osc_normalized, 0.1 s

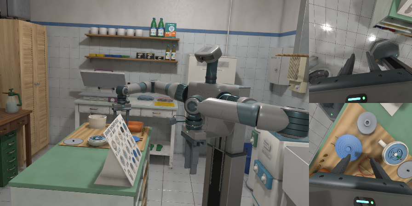R 391 -546 118, 0 0 -100, 100 0 0, 79. L 437 393 200, 0 0 -100, -17 -99 0, 44. Base. Camera 1033 1199 640, -45 -87 -18, -89 45 5

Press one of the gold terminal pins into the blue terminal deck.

[-0.068, -0.020, 0.020, 0.000, 0.000, -0.042, 0.39, 0.000, 0.000, 0.000, 0.000, 0.000, 0.000, 0.31, 0.000, 0.000, 0.000]
